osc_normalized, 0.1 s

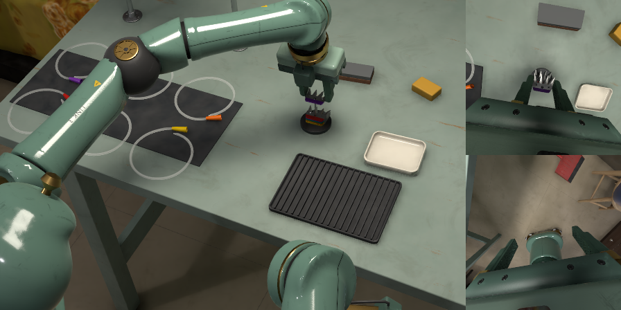R 535 -97 171, 0 0 -100, 0 -100 0, 110. L 721 470 79, 14 15 -98, 77 -64 1, 39. Camera 418 -507 1062, 9 66 -74, 97 -24 -10

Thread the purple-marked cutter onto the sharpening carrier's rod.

[0.000, 0.000, 0.000, 0.000, 0.000, 0.000, -1.00, 0.002, 0.002, -0.046, 0.000, 0.000, 0.000, 0.41]
